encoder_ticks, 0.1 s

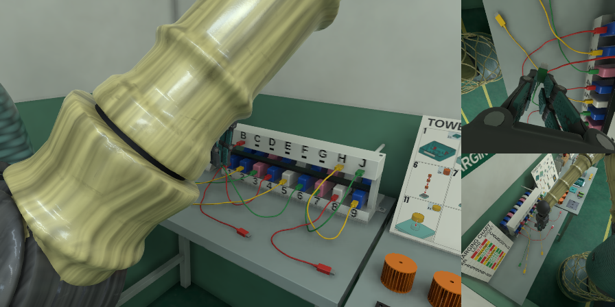R joints 144 28 40 119 -52 -58 0, 616 -104 145, 0 0 -100, 85 -53 0, 15. Torso joints 500. Base. Camera -48 -472 435, 84 42 -34, 46 -89 2
3683,2368,2504,3400,1453,1385,2051,15,500,0,0,2048

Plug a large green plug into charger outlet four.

3707,2357,2460,3376,1489,1394,2184,8,501,0,0,2048
